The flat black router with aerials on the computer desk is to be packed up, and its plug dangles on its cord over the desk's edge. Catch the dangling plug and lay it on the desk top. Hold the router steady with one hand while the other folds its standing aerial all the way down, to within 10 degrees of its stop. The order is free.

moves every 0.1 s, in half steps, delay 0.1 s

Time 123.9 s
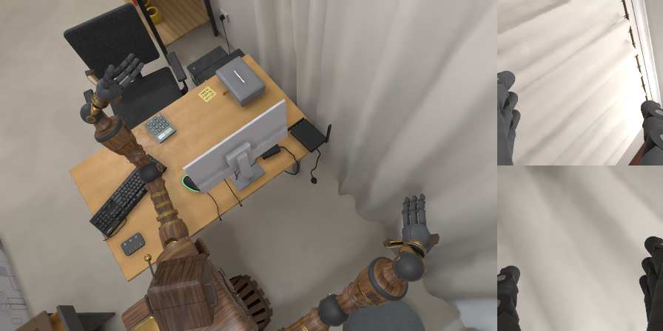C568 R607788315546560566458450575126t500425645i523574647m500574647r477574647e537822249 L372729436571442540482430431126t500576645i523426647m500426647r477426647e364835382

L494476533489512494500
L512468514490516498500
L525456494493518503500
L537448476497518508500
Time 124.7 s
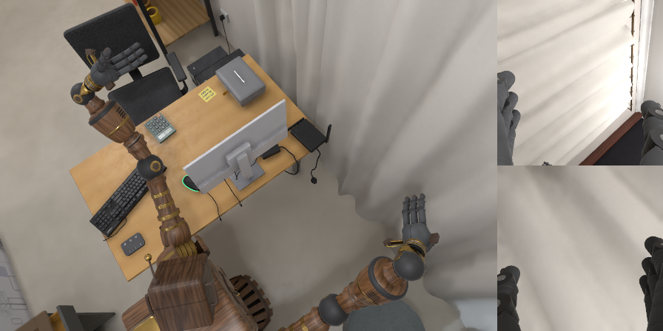C568 R607788315546560566458450575126t500425645i523574647m500574647r477574647e537822250 L384709431583451526472423443126t500576645i523426647m500426647r477426647e376800371

L574440505485498493500
R502500500 L581446525482494487500
R502500500 L587454536480492484500
R500500500 L587458536481492482500
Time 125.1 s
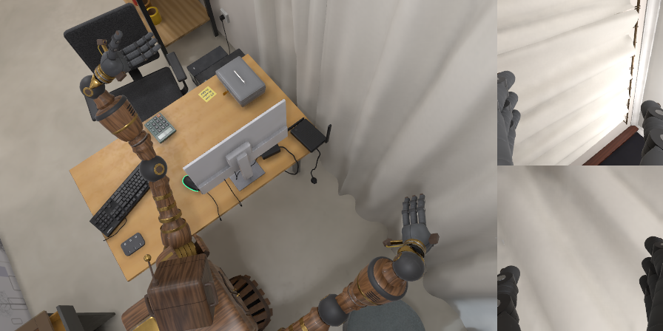C568 R607788315546560566458450575126t500425645i523574647m500574647r477574647e537822250 L402697435578448535468418452126t500576645i523426647m500426647r477426647e385794368

L586458531483492481500
L586462529485492479500
L591468526486492477500
R500500502 L593472525486494477500
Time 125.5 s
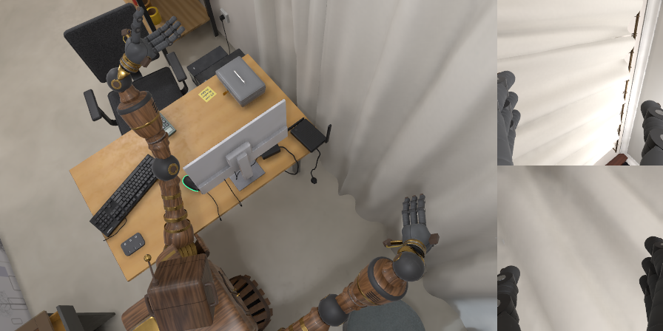C568 R607788315546560566458450575126t500425645i523574647m500574647r477574647e537822249 L422689442568442545457419460126t500576645i523426647m500426647r477426647e398793369

L596476521488494476500
L595478513490494474500
L600484508492496474500
L599492505494498475500
